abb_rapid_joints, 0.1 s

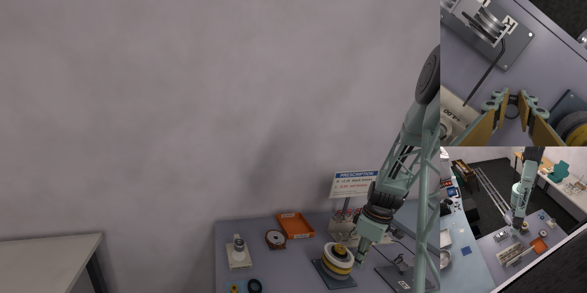R joints 42 42 113 1 25 -73, 552 -474 24, 0 0 -100, -50 87 0, 22. Torso joints 148. Camera 72 199 757, 93 -11 -34, -12 -99 0
MoveAbsJ [42.4,41.6,113.5,0.5,24.8,-72.9], vmax, fine, tool0;
g_MoveTo 22.0;
Set_torso [147.9];

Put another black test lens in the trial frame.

g_MoveTo 12.7;
